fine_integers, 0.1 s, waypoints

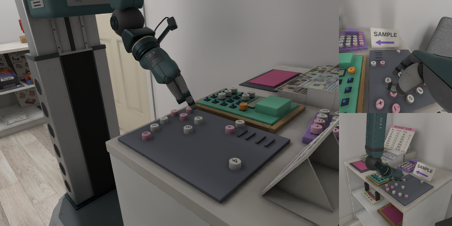R 513 25 840, 29 41 -86, 82 -57 0, 13, tips 15 27 124, 16 67 126, 7 43 74. Camera 880 -347 1041, -70 59 -40, 67 74 -7
51344,2497,83964,-25005,-13063,-6812,1335,1469,2701,12411,1554,6741,12566,666,4331,7350

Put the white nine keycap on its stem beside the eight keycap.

47912,-3253,83955,-26103,-11397,-7105,1265,1477,2679,12413,1550,6776,12565,663,4336,7365
